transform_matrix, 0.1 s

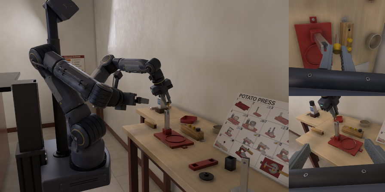R 259 -207 275, 77 58 -27, 61 -79 3, 110. L 541 14 194, 40 1 -92, 91 -10 40, 15. Base. Camera -109 -1171 500, 39 90 -20, 92 -40 -2
right matrix: 0.199 0.607 0.769 0.259 0.191 -0.794 0.577 -0.207 0.961 0.032 -0.274 0.275; gripper: 0.110
left matrix: 0.082 0.912 0.403 0.541 0.995 -0.096 0.014 0.014 0.051 0.400 -0.915 0.194; gripper: 0.015
base: 0.000 0.000 0.000

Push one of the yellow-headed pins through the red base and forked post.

right matrix: 0.198 0.606 0.770 0.258 0.191 -0.795 0.576 -0.207 0.961 0.033 -0.273 0.275
left matrix: 0.223 0.842 0.491 0.500 0.948 -0.304 0.091 0.013 0.226 0.445 -0.866 0.203; gripper: 0.000
